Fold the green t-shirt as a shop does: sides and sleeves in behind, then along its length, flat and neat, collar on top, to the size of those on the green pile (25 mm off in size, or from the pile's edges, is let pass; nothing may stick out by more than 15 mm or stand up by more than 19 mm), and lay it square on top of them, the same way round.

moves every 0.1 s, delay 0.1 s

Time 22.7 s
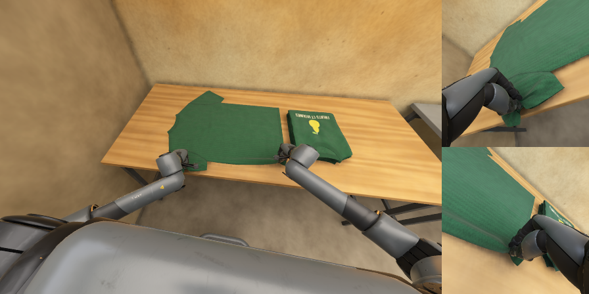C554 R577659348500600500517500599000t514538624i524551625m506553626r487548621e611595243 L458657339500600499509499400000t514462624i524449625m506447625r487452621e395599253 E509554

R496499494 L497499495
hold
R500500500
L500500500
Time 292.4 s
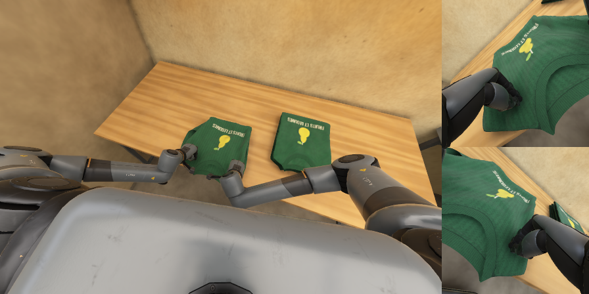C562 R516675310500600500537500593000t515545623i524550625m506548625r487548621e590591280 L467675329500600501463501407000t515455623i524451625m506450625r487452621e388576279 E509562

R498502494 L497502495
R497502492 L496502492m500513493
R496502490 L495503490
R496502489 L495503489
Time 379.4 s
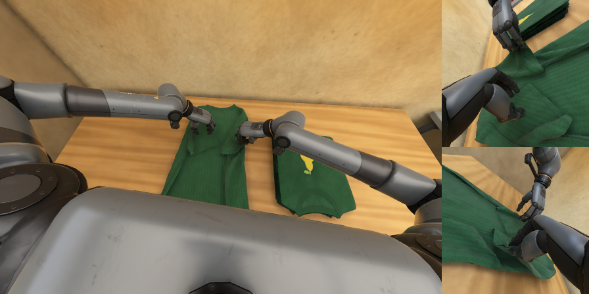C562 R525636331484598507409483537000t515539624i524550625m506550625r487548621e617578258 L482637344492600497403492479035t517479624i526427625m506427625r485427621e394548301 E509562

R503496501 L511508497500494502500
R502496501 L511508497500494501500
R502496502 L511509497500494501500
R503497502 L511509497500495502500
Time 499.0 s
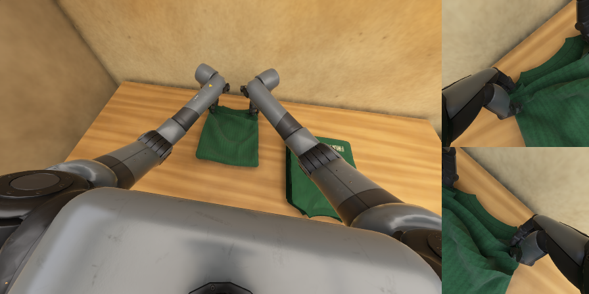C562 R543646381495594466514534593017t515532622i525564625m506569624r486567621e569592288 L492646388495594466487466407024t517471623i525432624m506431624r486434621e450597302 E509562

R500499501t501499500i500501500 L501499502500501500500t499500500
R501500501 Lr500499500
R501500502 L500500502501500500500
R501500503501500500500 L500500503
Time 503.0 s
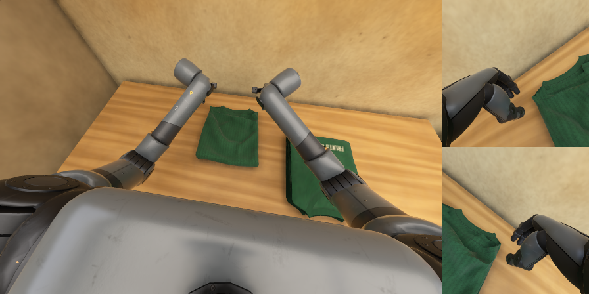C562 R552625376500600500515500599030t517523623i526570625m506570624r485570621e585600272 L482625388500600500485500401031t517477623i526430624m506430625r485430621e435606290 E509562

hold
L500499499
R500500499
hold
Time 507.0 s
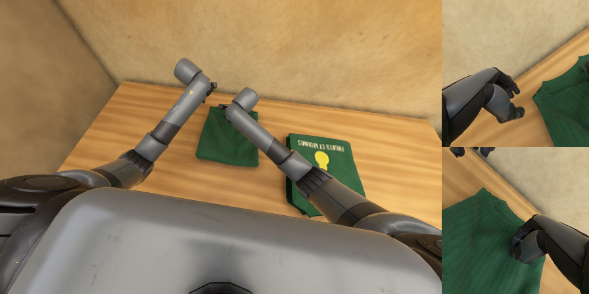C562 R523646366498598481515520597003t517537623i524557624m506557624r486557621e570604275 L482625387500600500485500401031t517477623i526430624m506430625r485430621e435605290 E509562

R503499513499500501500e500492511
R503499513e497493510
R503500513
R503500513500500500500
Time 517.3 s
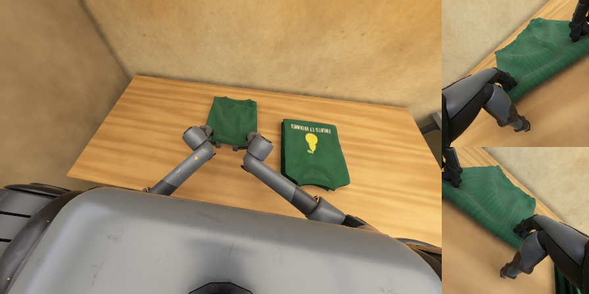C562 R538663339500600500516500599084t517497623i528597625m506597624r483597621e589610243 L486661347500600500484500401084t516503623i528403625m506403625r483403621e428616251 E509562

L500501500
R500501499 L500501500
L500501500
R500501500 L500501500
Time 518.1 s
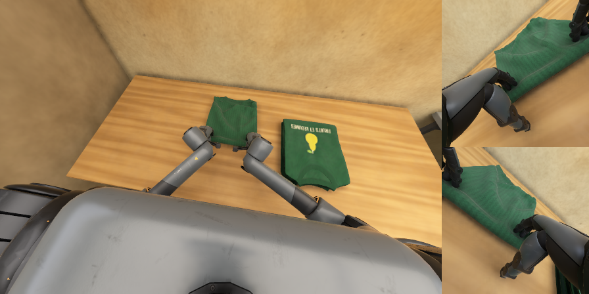C562 R538664339500600500516500599084t517497623i528597625m506597624r483597621e589610243 L486662347500600500484500401084t516503623i528403625m506403625r483403621e428616251 E509562

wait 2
L500501500
R500501500i500499500m500500501
Rr500501501 L500501500
R500501500 L500501500
R500502500
L500502500m500500499
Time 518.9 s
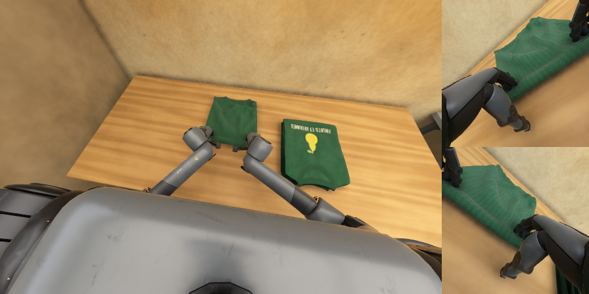C562 R538664339500600500516500599083t517497623i528596625m506597625r483597621e589610243 L486662347500600500484500401084t516503623i528403625m506403625r483403621e428616251 E509562

Lm500499500
Rr500500499
Rm500500499
L500501500m500501500
R500502500i500500501 L500502500
hold
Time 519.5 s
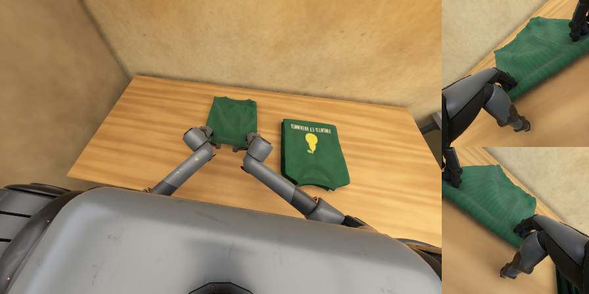C562 R538664339500600500516500599083t517497623i528596625m506597624r483597621e589610243 L486663347500600500484500401084t516503623i528403625m506403624r483403621e428616250 E509562

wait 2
Rm500500501 Lm500500501
R500502501 L500502501
Ri500500499
Ri500501499 Lm500501500 B499500500
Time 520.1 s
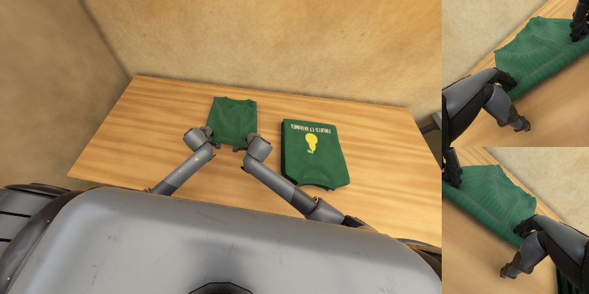C562 R538665339500600500516499599083t517497623i528596626m506597625r483597621e589610243 L486663347500600500484500401084t516503623i528403625m506403625r483403621e428616251 E509562

B498500500
R500502500 B496500500
B495500500
B494500500
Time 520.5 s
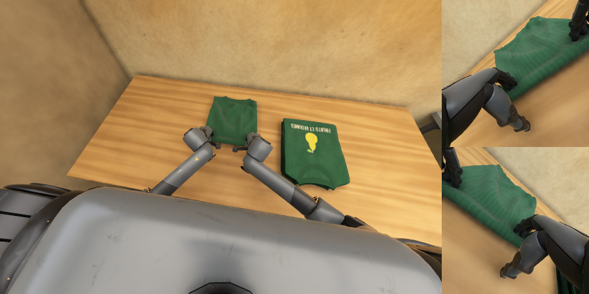C562 R538665339501600501516499599085t517497623i528598624m506598625r483597621e589610243 L486663347501600500484500401085t516503623i528403625m506402624r483403621e428616251 E509562

Ri500499500 B494500500
Ri500498500m500498500 B493500500
Li500501500 B492500500
Rm500497500 B491500500
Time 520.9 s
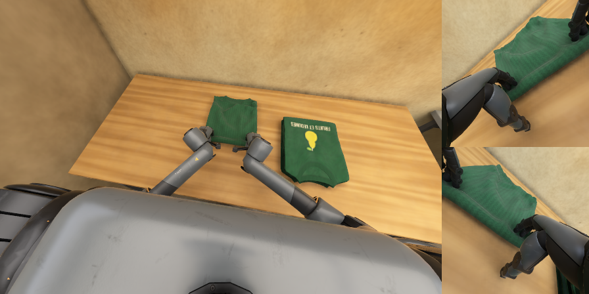C562 R538665339500600501516499599085t517497623i528597624m506599625r483597621e589610243 L486663347501600500484500401085t516503623i528403625m506402624r483403621e428616251 E509562

B490500500
Ri500499501m500497500 Lm500502501 B490500500
Lm500503501 B490500500
Ri500498501m500497500 Li500502501 B490500500
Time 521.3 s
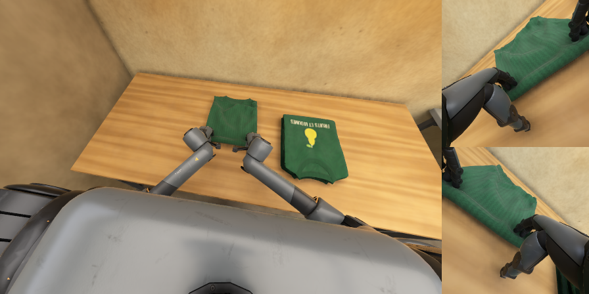C562 R538665339500600501516499599084t517497623i528597625m506598624r483597621e589610243 L486663347501600500484501401085t516503623i528403624m506402625r483403621e428616251 E509562

Lm500503500 B489500500
B489500500
Rm500497501 B490500500
Li500501500 B491500500
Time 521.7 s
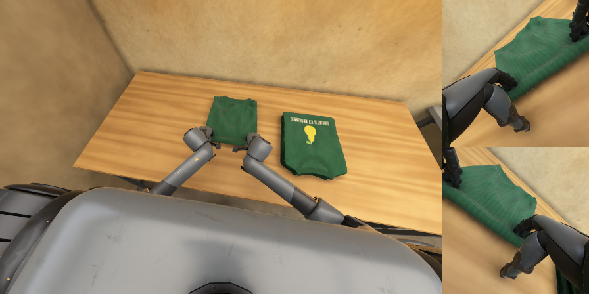C562 R538665339500600501516499599084t517497623i528597625m506597624r483597621e589610243 L486663347501600501484501401084t516503623i528404625m506403625r483403621e428616251 E509562

B491500500
B491500500
B492500500
B493500500
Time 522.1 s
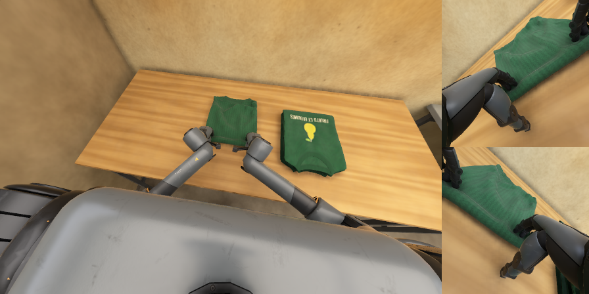C562 R538665339500600501516499599083t517497623i528597625m506597625r483597621e589610243 L486663347501600500484501401084t516503623i528404625m506403625r483403621e428616251 E509562

Rm500498500 B494500500
Ri500499499 Li500500499 B495500500
B496500500
hold
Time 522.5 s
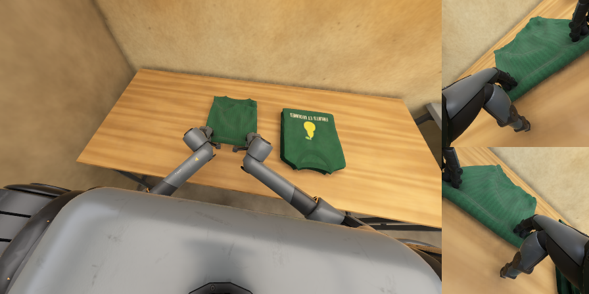C562 R538665339500600501516499599083t517497623i528596625m506597625r483597621e589610243 L486663347501600500484501401084t516503623i528404624m506403625r483403621e428616251 E509562

B499500500
Rm500499500 Li500500501
Ri500499501
Lm500501500
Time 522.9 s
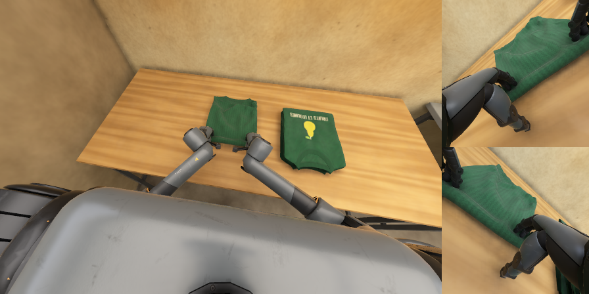C562 R538665339500600501516499599083t517497623i528597624m506597624r483597621e589610243 L486663347501600500484500401084t516503623i528403625m506403625r483403621e428616250 E509562

hold
hold
R500500500500500500500 L500500500500500500500 B498500500
B490500500
B477500500
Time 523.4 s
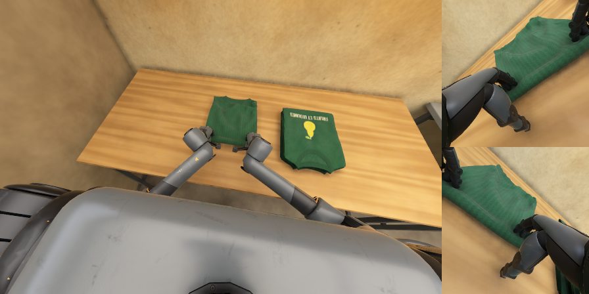C562 R538664339501600501516499599083t517497623i528596625m506597624r483597621e589610242 L486663347501600501484501401084t516503623i528403625m506403624r483403621e428616250 E509562

Rm500499501 B464500500
Ri500499500 Li500501500 B453500500
Lm500503500 B445500500
B440500500
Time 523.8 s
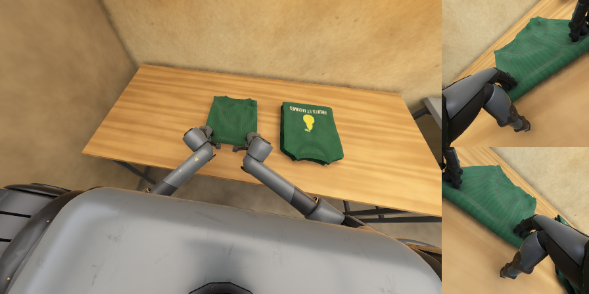C562 R538664339500600501516499599084t517497623i528597625m506598625r483597621e589610242 L486663347501600501484501401084t516503623i528403625m506402624r483403621e428616250 E509562

Rm500498500 B439500500
Lm500502501 B442500500
B447500500
B455500500
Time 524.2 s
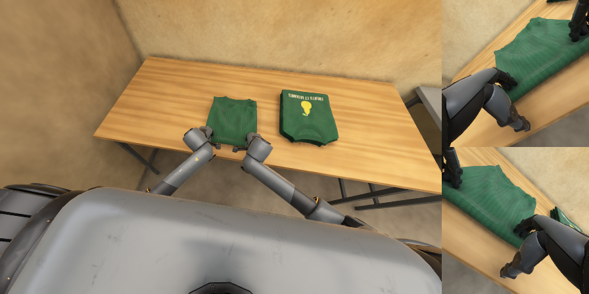C562 R538664339501600501516499599083t517497623i528596625m506597625r483597621e589610243 L486663347501600501484501401084t516503623i528403625m506403624r483403621e428616251 E509562

Lm500501500 B465500500
B478500500
B491500500
hold
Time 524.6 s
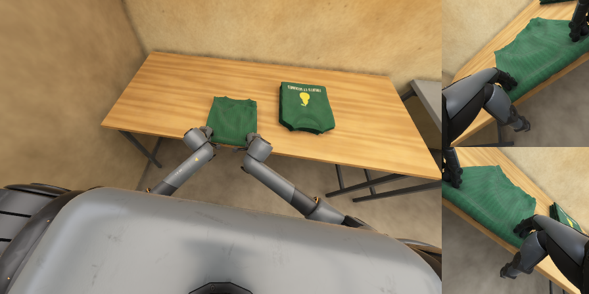C562 R538664340501600501516499599083t517497623i528596625m506597625r483597621e589611244 L486663348501600501484501401084t516503623i528403625m506404625r483403621e428616252 E509562

Ri500500501m500499499
hold
Ri500501500m500501500 Lm500499500
Li500499500
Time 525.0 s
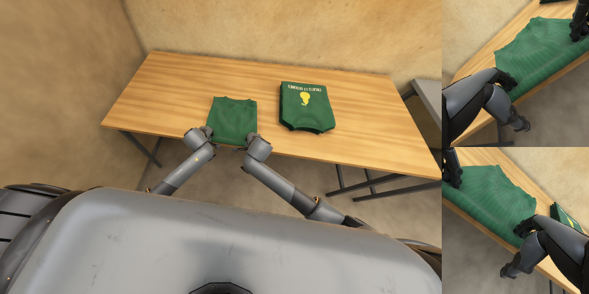C562 R538664339500600501516499599082t517497623i528596626m506595624r483597621e589610242 L486663347501600501484501401083t516503623i528404625m506405625r483403621e428616250 E509562

Rm500501500 Lm500498500
Rm500501500
hold
hold
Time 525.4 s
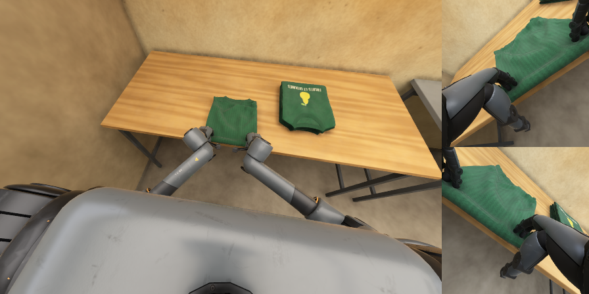C562 R538664339501600501516499599083t517497623i528597625m506596624r483597621e589610242 L486663347501600501484501401084t516503623i528403625m506404625r483403621e428616250 E509562

R500494499502500500500 L500495499502500500500
R500488499503500500500m500501500 L500490499503500500500
R500488499504500500500 L500490499504500500500
R500492499504500499500 L500493499505500499500
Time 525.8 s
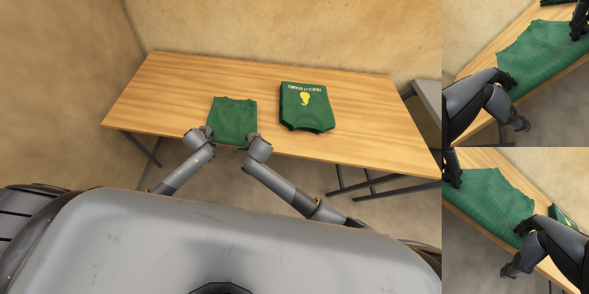C562 R538662338501600503516497599084t517497623i528597625m506597624r483597621e590610241 L486661347501600503484503401084t516503623i528403625m506403625r483403621e428616249 E509562

R499496499507500499500 L500497499507500499500
R499500499509500499500 L499500500509500499500
R500502498510500498500 L500502500510500498500
R500502499511500498500 L500503500511500498500
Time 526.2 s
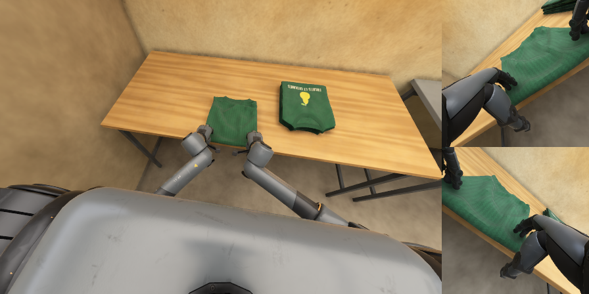C562 R538660338502599513516487598084t517497623i528597625m506597624r483597621e590611238 L486659347502599514485514402084t516503623i528403625m506403625r483403621e427616245 E509562

R500503499511500499500 L500503500511500498500
R500504499511500499500 L500504500511500498500
R500504499512500498500e500500492 L500504501512500498500
R500505500513500498500 L500505501513500498500
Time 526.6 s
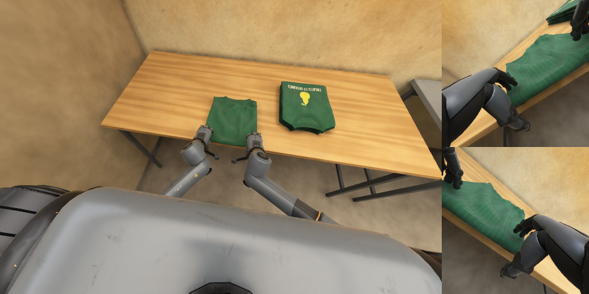C562 R538661339505595530515470594084t517497623i528597625m506597624r483597621e589611233 L486660348505595530485530406084t516503623i528403625m506403625r483403621e428616238 E509562

R500507500513500498500 L500506501513500498500e511500485
R500507500513500498500 L501507501513500498500e505499491
R500507500513500498500 L501508502514500498500e497499499
R499508501513500498500 L500509502513500498500e483498510
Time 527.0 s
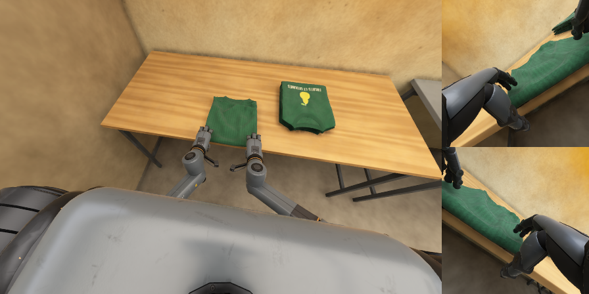C562 R538663339508587548514451586084t517497623i528597625m506597624r483597621e588612230 L486662349507587548487548414084t516503623i528403625m506403625r483403621e432615232 E509562

R500508502513500498500 L500508502512501498500e474497520
R500507502513500498500 L500506503513501497500e475497525
R500508502512500499500 L501506503513500497500e482497525
R501508503512500499500 L501506503512500498500e489498523
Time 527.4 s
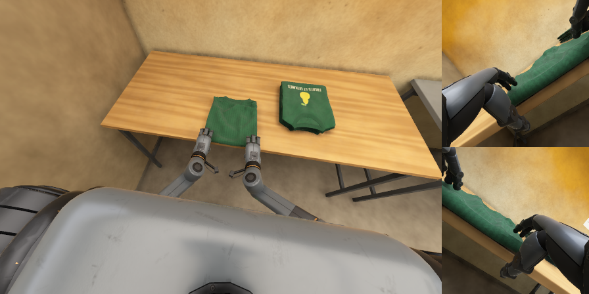C562 R538666340511576564512435575084t517497623i528597625m506597624r483597621e588612232 L486665350510576564488565425084t516503623i528403625m506403625r483403621e424614238 E509562

R501508502512500498500 L500507503512500498500e495499521
R501508502511500498500 L500507503511500498500
R501508502508500499500 L501507502508501498500
R500508502505500499500 L500508501506501499500
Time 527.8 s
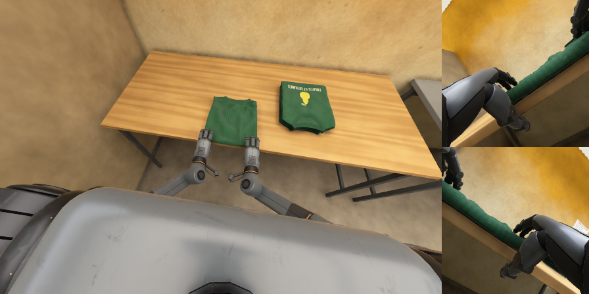C562 R538669342513563577510422562084t517497623i528597625m506597624r483597621e585613237 L486668352512563577490578438084t516503623i528403625m506403625r483403621e421614248 E509562

R500509501504500499500 L500508501505500499500
R500509501504500499500 L501508501504500499500
R501509501504500500500 L500509501504500499500
R501508501504500500500 L500509501504500500500
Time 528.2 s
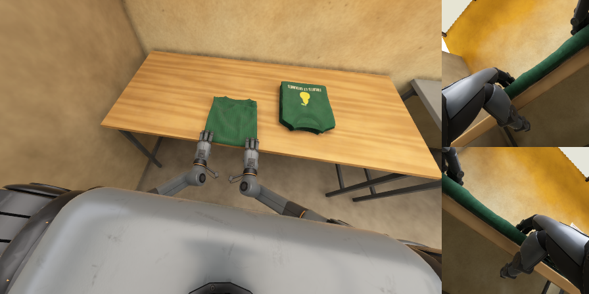C562 R538673342513556582509417556084t517497623i528597625m506597624r483597621e582614241 L487671353513556582491583445084t516503623i528403625m506403625r483403621e423615253 E509562

R500505501 L500506500502500500500
R500502500501500499500
hold
hold
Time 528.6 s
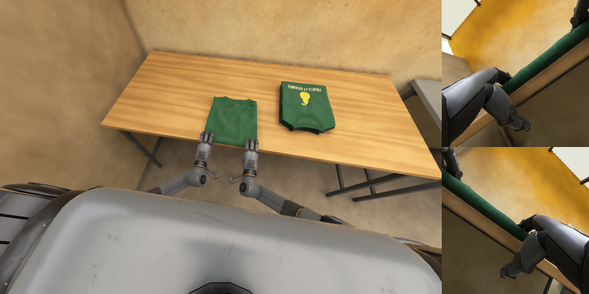C562 R538675343514553584508415552084t517497623i528597625m506597624r483597621e579614243 L487674353514553584491585448084t516503623i528403625m506402625r483403621e425615255 E509562

hold
hold
R500501500
hold
hold
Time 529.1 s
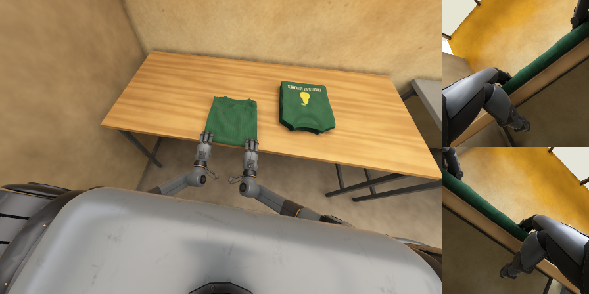C562 R538675343514553584508415552084t517497623i528597625m506597624r483597621e579614243 L487674353514553584491585448084t516503623i528403625m506402625r483403621e425615255 E509562

R500501500
hold
R500502500 L500501500
R500503500
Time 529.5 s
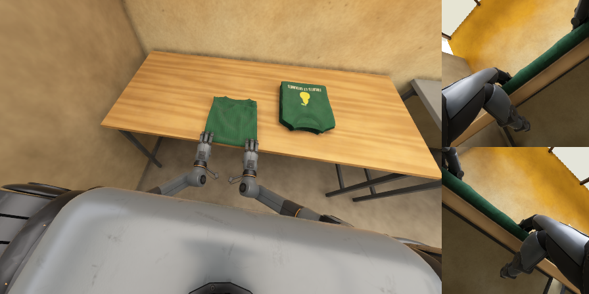C562 R538675343514553584508415552084t517497623i528597625m506598624r483597621e579614244 L487674353514553584491585448084t516503623i528403625m506402625r483403621e425615255 E509562

R500503500 Lm500501500
hold
R500502500r500499501 L500501501
R500503500m500498500
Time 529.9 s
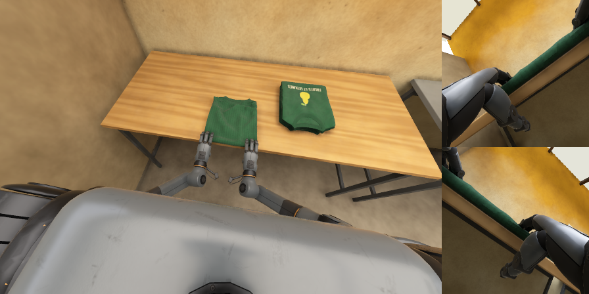C562 R538676343514552584508415552085t517497623i528598625m506598624r483598621e578614244 L487674353514553584491585448084t516503623i528403625m506402625r483403621e425615255 E509562

R500503501i500498500m500498501 L500501500
R500503501i500497500 Li500501500
Rm500497501r500498500 L500501500m500501500
Ri500496500
